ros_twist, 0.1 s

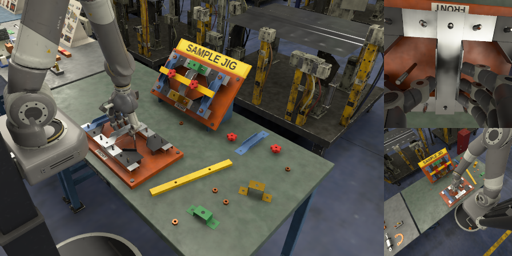R 376 55 83, 0 5 -100, 0 100 5, 36, tips 0 -31 175, 30 28 178, 0 28 178, -30 28 178. Base. Camera -128 -809 812, 57 56 -60, 71 -71 1

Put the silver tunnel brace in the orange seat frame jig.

twist: {linear: {x: 0.000, y: 0.000, z: 0.000}, angular: {x: 0.00, y: 0.00, z: 0.00}}
gripper: {position: 0.021}
thumb: {thumb_x: 0.000, thumb_y: 0.000, thumb_z: 0.000}
index: {index_x: 0.000, index_y: 0.000, index_z: 0.000}
middle: {middle_x: 0.000, middle_y: 0.000, middle_z: 0.000}
ring: {ring_x: 0.000, ring_y: 0.000, ring_z: 0.000}
cmd_vel: {linear: {x: 0.000, y: 0.000}, angular: {z: 0.00}}
